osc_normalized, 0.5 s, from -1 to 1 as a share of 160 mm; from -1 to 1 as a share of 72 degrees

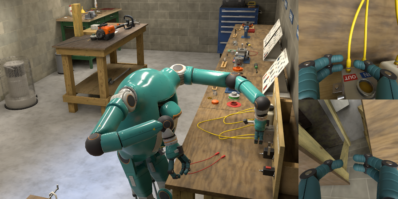R 438 -346 104, 41 -10 -90, 2 99 -10, 21, tips 0 -20 129, 12 18 130, -12 18 130. L 565 200 69, -8 23 -97, -32 92 24, 21, tips 0 20 130, 12 -19 131, -12 -19 130. Base. Camera 1074 -1352 954, -57 72 -38, 79 61 -3

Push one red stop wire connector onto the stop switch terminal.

[0.000, 0.000, 0.000, 0.000, 0.000, 0.000, 0.67, 0.000, 0.000, 0.000, 0.000, 0.000, 0.000, 0.000, 0.000, 0.000, -0.006, -0.013, 0.053, 0.000, 0.000, 0.000, 0.67, 0.000, 0.000, 0.000, 0.000, 0.000, 0.000, 0.000, 0.000, 0.000, 0.000, 0.000, 0.000]
